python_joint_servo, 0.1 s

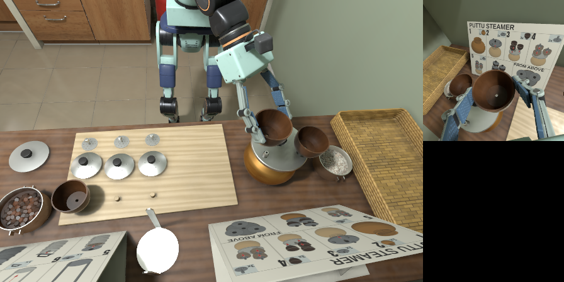R joints 38 53 69 85 136 -29 -8, 743 149 289, 58 46 -67, 63 -78 1, 85. Torso joints 377. Camera 1025 -44 684, -52 12 -85, 8 99 9
arm.servo_j([0.662, 0.925, 1.200, 1.483, 2.366, -0.504, -0.140])
arm.gripper.move(0.085)
torso.move(0.377)

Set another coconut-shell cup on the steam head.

arm.servo_j([0.642, 0.922, 1.180, 1.490, 2.355, -0.484, -0.118])
arm.gripper.move(0.074)
